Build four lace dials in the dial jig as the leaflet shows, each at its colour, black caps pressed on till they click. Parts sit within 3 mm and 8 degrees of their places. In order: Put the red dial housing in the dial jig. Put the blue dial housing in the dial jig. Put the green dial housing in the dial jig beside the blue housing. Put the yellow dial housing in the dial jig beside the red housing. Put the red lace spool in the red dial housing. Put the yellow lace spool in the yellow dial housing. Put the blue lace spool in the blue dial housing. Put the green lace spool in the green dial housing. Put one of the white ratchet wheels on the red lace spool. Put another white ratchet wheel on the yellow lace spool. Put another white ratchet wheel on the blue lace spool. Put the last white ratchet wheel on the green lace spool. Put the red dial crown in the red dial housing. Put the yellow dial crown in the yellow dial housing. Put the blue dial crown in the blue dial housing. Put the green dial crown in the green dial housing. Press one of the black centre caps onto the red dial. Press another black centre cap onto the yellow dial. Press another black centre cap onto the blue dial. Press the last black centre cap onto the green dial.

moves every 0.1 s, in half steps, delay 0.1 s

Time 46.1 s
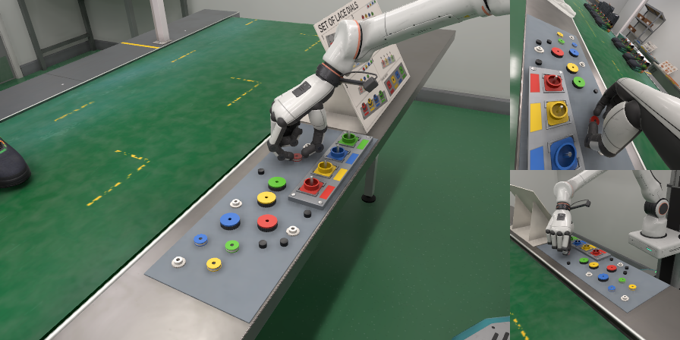C533 R516637467496600499405496470007t525545655i525584658m509561605r486557594l470555585e623538420

Rm500500496r500500496l501500496
Rt500504499i500497499m500500495r500500496
R503496499m500500496r500500496l501501497
R503494499m500500496r500501497l500501498
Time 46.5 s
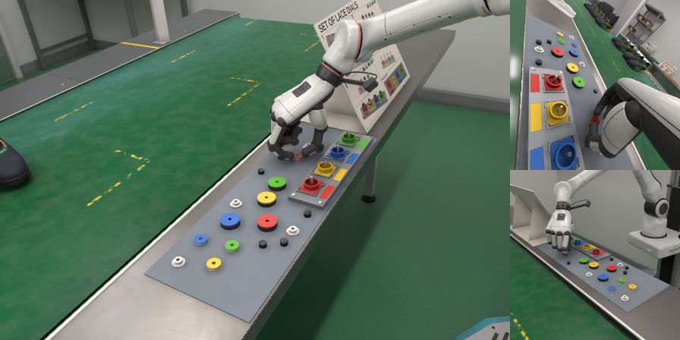C533 R516637467496600499405496470007t524544655i525584657m509561601r486557590l470556581e623538420

R503492499m500501497r500501497l500501498
R501486498500502500500
R502468494500506500500
R503450486500512500500
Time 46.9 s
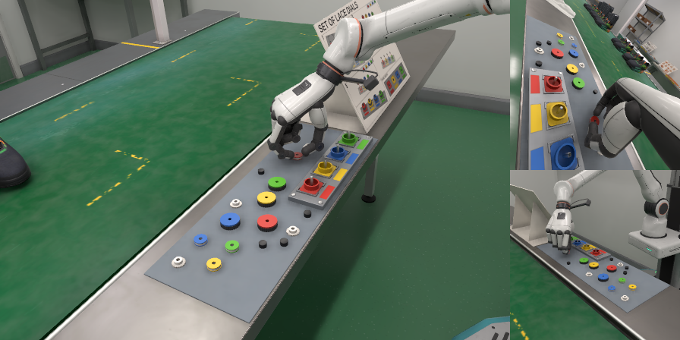C533 R516636467496600499404496471007t524545655i525584657m509562597r486558587l470557579e624538420

R507444460500520500500
R512454434500524500500
R515468414500528500500
R516486404500532500500
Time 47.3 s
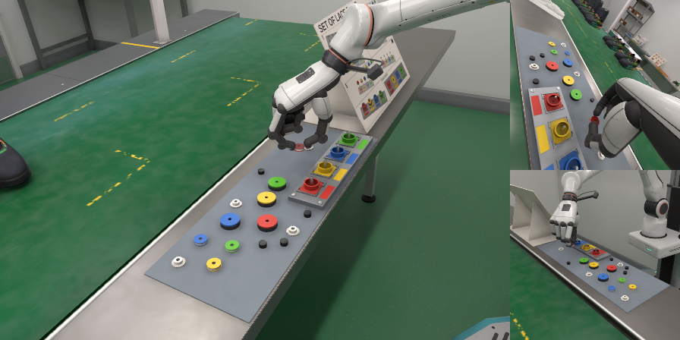C533 R517626459496600499401496484007t524545655i525584657m509562597r486558587l470557578e631531411

R515498401500530500500
R514502410500526500500
R511506436500520500500
R507508460500512500500
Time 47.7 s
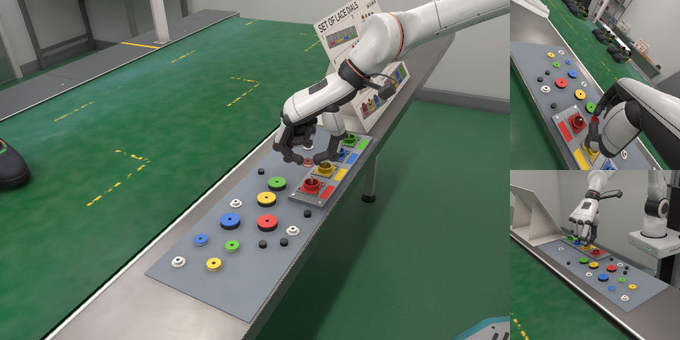C533 R521625437495600500400495509007t524545655i525584657m509562597r486558587l470557578e644525396

R504506482
hold
hold
R502500501
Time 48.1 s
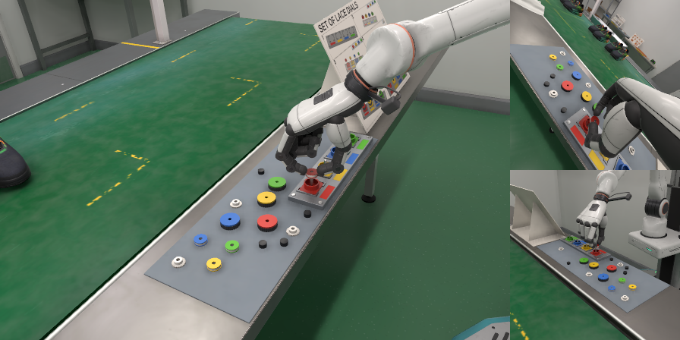C533 R521626433495600501401495512007t524545655i525584657m509562597r486558587l470557578e645524395

R503504499
R503506499
R503508499
R502510501
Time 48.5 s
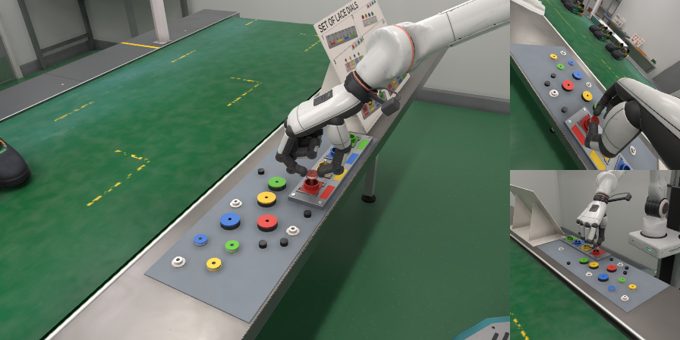C533 R521627433496600500401496512007t524545655i525584657m509562597r486558587l470557578e645524395

R502512501
R502514501
R503514499
R503512499
